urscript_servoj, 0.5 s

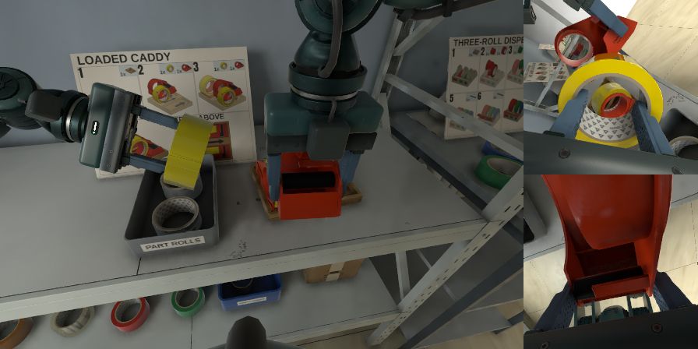R joints 144 25 -118 115 -45 74 69, 338 -75 194, -1 0 -100, 1 -100 0, 75. L joints 75 61 -64 110 139 -57 60, 418 102 208, -4 -93 -37, -41 35 -84, 54. Torso joints 362. Base. Head -3 40. Camera 114 -4 409, 76 -4 -64, -5 -100 0
servoj([2.5123, 0.4384, -2.0656, 2.0015, -0.7806, 1.2843, 1.2114]) # right
rq_move(80) # right
servoj([1.3124, 1.0716, -1.1257, 1.9182, 2.4339, -1.0020, 1.0440]) # left
rq_move(131) # left
set_torso([0.362])
set_base([0.000, 0.000, 0.0000])
set_head([-0.0507, 0.6999])

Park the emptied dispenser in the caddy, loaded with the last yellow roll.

servoj([2.5103, 0.4377, -2.0677, 2.0059, -0.7852, 1.2783, 1.2143]) # right
rq_move(116) # right
servoj([1.0067, 0.8587, -0.9629, 1.9614, 2.4856, -0.6696, 0.8962]) # left
rq_move(112) # left
set_torso([0.364])
set_base([0.000, 0.000, 0.0001])
set_head([-0.0493, 0.6991])
